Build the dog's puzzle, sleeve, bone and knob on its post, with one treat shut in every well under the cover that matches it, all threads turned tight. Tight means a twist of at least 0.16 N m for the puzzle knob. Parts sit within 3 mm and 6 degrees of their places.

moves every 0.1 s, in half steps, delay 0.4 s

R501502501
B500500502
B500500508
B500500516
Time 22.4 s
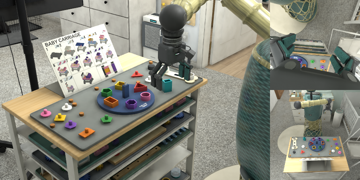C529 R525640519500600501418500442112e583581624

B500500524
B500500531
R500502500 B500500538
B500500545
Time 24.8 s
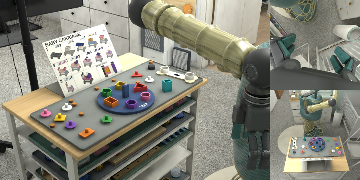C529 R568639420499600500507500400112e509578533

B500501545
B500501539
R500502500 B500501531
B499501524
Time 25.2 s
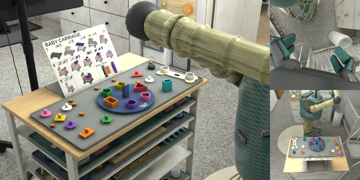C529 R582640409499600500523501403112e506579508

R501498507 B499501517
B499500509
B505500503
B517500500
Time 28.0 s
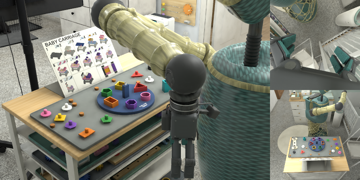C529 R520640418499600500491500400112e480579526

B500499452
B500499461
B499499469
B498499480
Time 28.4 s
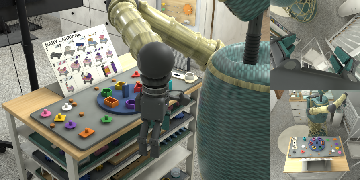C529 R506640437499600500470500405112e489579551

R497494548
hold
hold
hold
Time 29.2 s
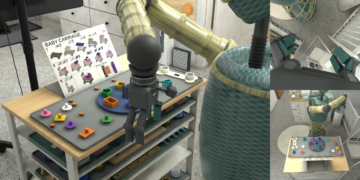C529 R500640446499600500460500408112e499581575

hold
hold
R496506524499506499460 B500500500
R484512541499512499460
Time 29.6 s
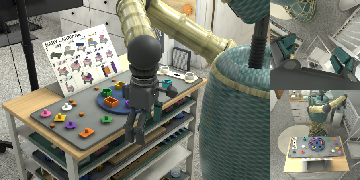C529 R501640447499600500460500408112e498581575

R470516569499518499460
R461518589500524500460
R457522599500528500463
R456524600500530500500
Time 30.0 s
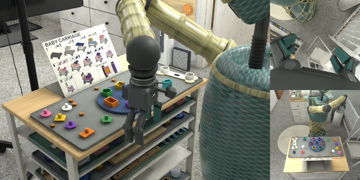C529 R500641449500600500457500410107e499581576

R454524602500530500500
R456524603500530500500
R454522602500530500500
R454522602503528500500
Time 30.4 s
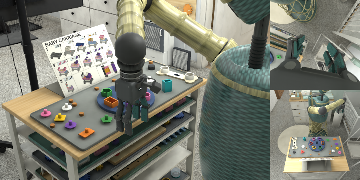C529 R491645468500600500441500419072e502584593

R454524602503528500500
R454524602501530501500
R456526603500530500500
R457528602500530500500
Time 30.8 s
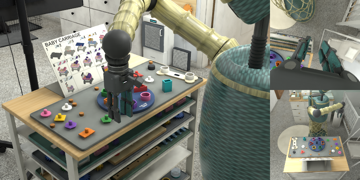C529 R482649487500600499426499432038e509588613

R456532600501528501500
R456534597501528501500
R456536597501528501500e493520504
R456540597501528501500
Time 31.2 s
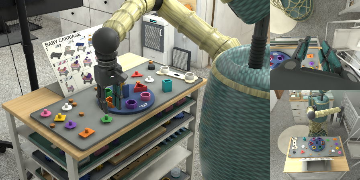C529 R472654508500600499413500450038e518593628

R457542596500528500500
R458544595500528500500
R458548595501526501500
R458550592501526501500
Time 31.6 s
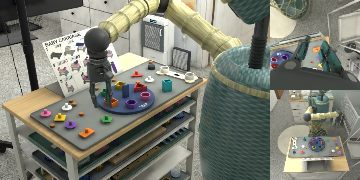C529 R461662532500600500404500472038e527599640

R458554592500526500500
R460556590500526500500
R460558587501526501500e475524491
R460560587501526501500
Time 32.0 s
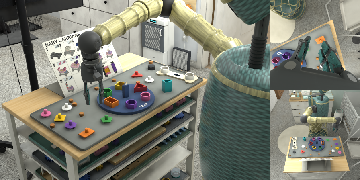C529 R452672552500600499400500493038e533605649

R461564586501524501500
R463566585501524501500
R464564580501524501500
R467558572501522501500
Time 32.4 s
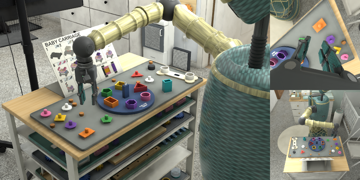C529 R443684572500600499401500512038e537613655

R473546555500516500500
R483530537500510500500
R493514518501506501500
hold
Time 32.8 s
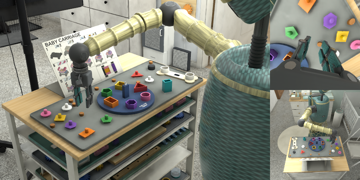C529 R435698590500600500405500530038e538620658

R501500501
hold
hold
hold
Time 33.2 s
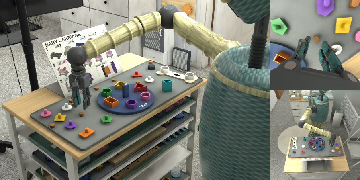C529 R431703597500600500407500537038e538624658

R501502501
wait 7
R504512504
R506522506
R506538506
R503544503499500501500
R501536501e465512479
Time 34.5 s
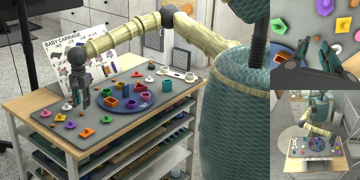C529 R431703597500600500407500537038e538624659

R501518501
hold
hold
R501500501500500500480
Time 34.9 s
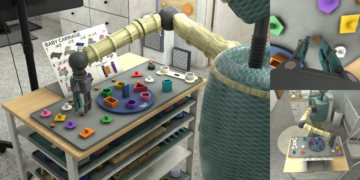C529 R432710597500600500407500537038e538627659

hold
hold
hold
R501500501
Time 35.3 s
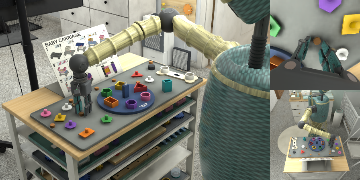C529 R432712597500600500407500537038e538629659

R501482501
R504462504
R520440511
R539432520
R563442533
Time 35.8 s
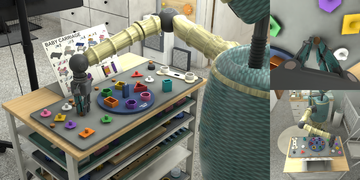C529 R432712597500600500407500537021e538628659

R582464546
R593486551e555490524
R594502550
R589518547
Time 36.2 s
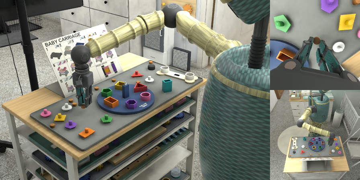C529 R436700599499600500407499537021e544623662

R578526541
R549536527
R520536511
R503526503
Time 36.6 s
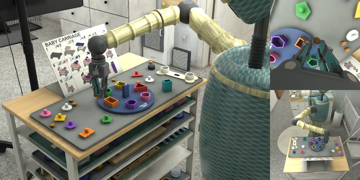C529 R455695609499600500407499537021e563622671

hold
R501502501
hold
R501502501500500500510
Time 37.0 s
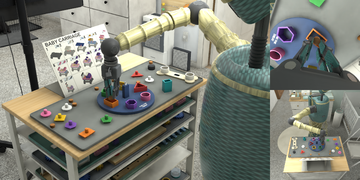C529 R466701615500600500407500537021e574625675

hold
hold
hold
R500500503
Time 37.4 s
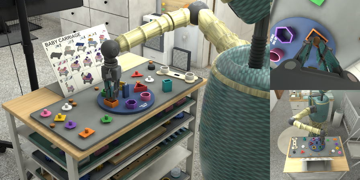C529 R466703615500600500407500537021e574626675

R499486504
R497472511500502500507
R486468534500508500500
R473472561500516500500
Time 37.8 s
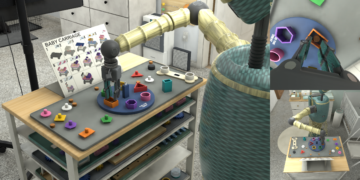C529 R466702614500600500407500537031e574626675

R464482580500522500500
R460492587500522500500e462490487
R458498589500524500500e459494487
R458502589500524500500
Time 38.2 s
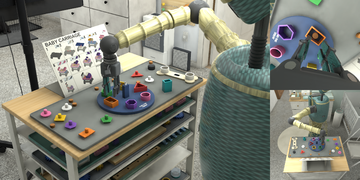C529 R464697618500600500408500539038e574624675

R458506589501524501500
R460514587501522501500
R464526578501520501500
R468534565501518501500
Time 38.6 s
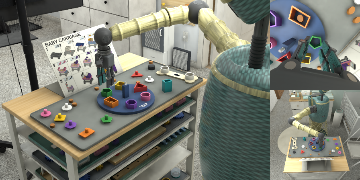C529 R456694636500600500416500554038e573624674

R481536541501512501500
R491534520
R499522507
hold
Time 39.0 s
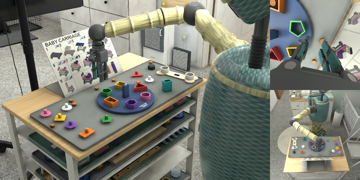C529 R447697654500600500426500567038e569626673

hold
hold
R500510500
R501522499
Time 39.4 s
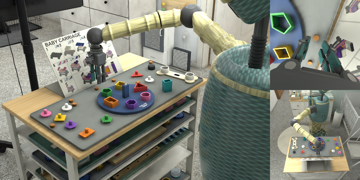C529 R445703659500600500430500571038e566628673

R501538499
R501546501
R501536501
R501518501
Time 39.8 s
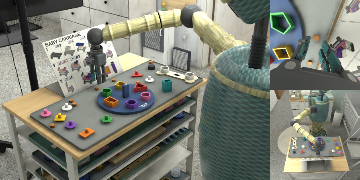C529 R445703659499600500430499571038e566629673

hold
hold
R500502500500500500480
hold
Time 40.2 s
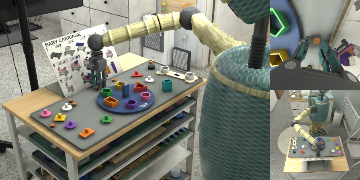C529 R445711659500600500430500571038e565631673

R501502501
hold
R501500501
R500482500
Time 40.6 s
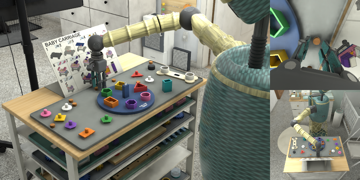C529 R445712659499600500430499571037e565631673

R501460499e486478491
R511436486e496466493
R524426470
R541440445
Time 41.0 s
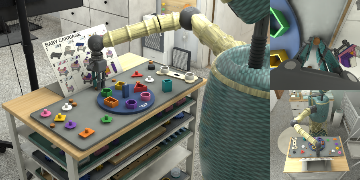C529 R445712659500600500430499571021e565631673

R556470425
R558502420
R553522428
R533536454
